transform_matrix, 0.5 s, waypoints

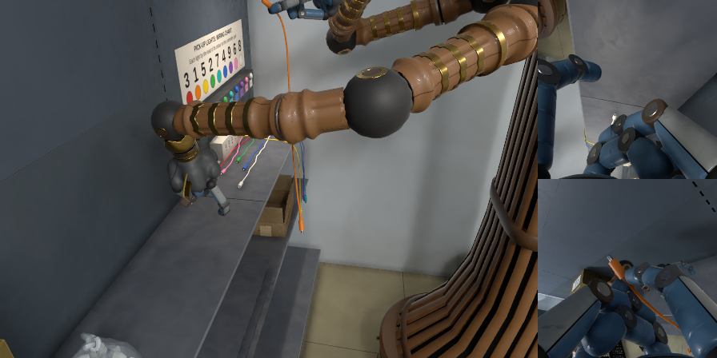R 631 216 1543, 81 51 -28, -31 -2 -95, 0, tips 0 28 137, 10 0 178, 0 -24 92, -11 0 179. L 796 376 1104, 0 -40 -92, 53 78 -34, 0, tips 0 -29 136, 54 0 179, 0 22 87, -55 0 179. Base. Camera 399 1190 1641, 24 -84 -48, -97 -24 -5
right matrix: 0.490 -0.309 0.815 0.631 -0.860 -0.022 0.509 0.216 -0.139 -0.951 -0.277 1.543; gripper: 0.000; thumb: 0.000 0.028 0.137; index: 0.010 0.000 0.178; middle: 0.000 -0.024 0.092; ring: -0.011 0.000 0.179
left matrix: -0.850 0.527 0.001 0.796 0.483 0.779 -0.399 0.376 -0.211 -0.338 -0.917 1.104; gripper: 0.000; thumb: 0.000 -0.029 0.136; index: 0.054 0.000 0.179; middle: 0.000 0.022 0.087; ring: -0.055 0.000 0.179
base: 0.000 0.000 0.000

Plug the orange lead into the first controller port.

right matrix: 0.451 -0.359 0.817 0.637 -0.883 -0.044 0.468 0.180 -0.132 -0.932 -0.337 1.470; thumb: 0.000 0.035 0.124; index: -0.004 0.001 0.169; middle: 0.000 -0.023 0.104; ring: 0.004 -0.002 0.170
left matrix: -0.850 0.527 0.001 0.796 0.483 0.779 -0.399 0.376 -0.211 -0.338 -0.917 1.105; thumb: 0.000 -0.033 0.128; middle: 0.000 0.022 0.091; ring: -0.054 0.000 0.178
